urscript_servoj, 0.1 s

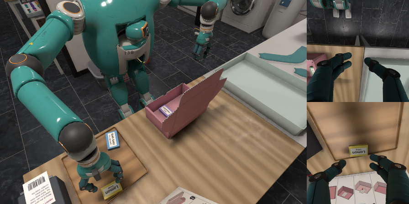R joints 80 65 -68 62 88 -75 -68, 613 -417 893, 16 -1 -99, 12 99 1, 56, tips 0 -37 146, 12 36 147, -12 36 147. L joints 51 78 -31 133 85 -97 -26, 352 277 935, 6 0 -100, 0 100 0, 29, tips 0 24 146, 12 -23 147, -12 -23 147. Torso joints 464. Base. Camera 850 -384 1480, -54 37 -75, 58 81 -2
servoj([1.4033, 1.1403, -1.1821, 1.0830, 1.5414, -1.3089, -1.1928]) # right
rq_move(141) # right
set_thumb([0.000, -0.037, 0.146]) # right
set_index([0.012, 0.036, 0.147]) # right
set_middle([-0.012, 0.036, 0.147]) # right
servoj([0.8834, 1.3616, -0.5375, 2.3274, 1.4802, -1.6863, -0.4566]) # left
rq_move(196) # left
set_thumb([0.000, 0.024, 0.146]) # left
set_index([0.012, -0.023, 0.147]) # left
set_middle([-0.012, -0.023, 0.147]) # left
set_torso([0.464])
set_base([0.000, 0.000, 0.0000])

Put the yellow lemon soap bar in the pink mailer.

servoj([1.4031, 1.1417, -1.1837, 1.0903, 1.5369, -1.3063, -1.1854]) # right
rq_move(142) # right
servoj([0.8832, 1.3612, -0.5380, 2.3265, 1.4801, -1.6860, -0.4572]) # left
set_middle([-0.012, -0.022, 0.147]) # left
set_base([0.000, 0.000, 0.0001])
